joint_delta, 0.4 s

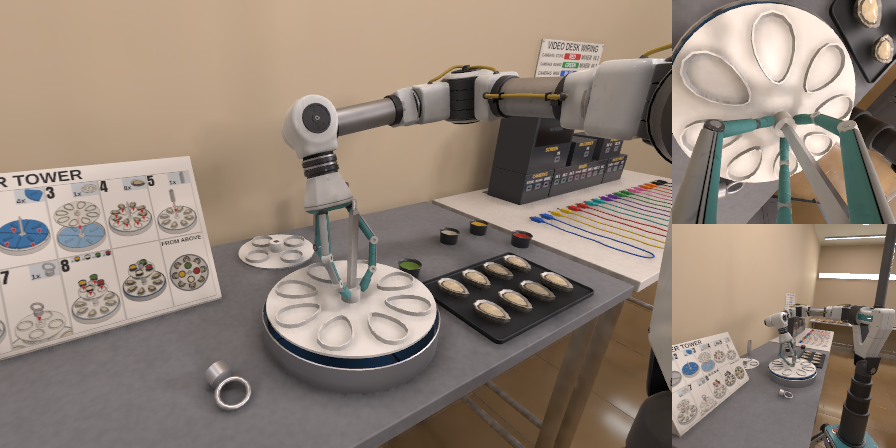R joints 91 43 -98 94 -73 88 72, 440 -116 901, -33 12 -94, -87 36 35, 28, tips 0 -22 198, 20 10 199, -14 9 198. Torso joints 340. Base. Camera 214 386 1253, 42 -82 -38, -89 -46 1

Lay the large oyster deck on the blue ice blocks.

R490498496497491489497504t500499500i501501500m499501500 B500500500
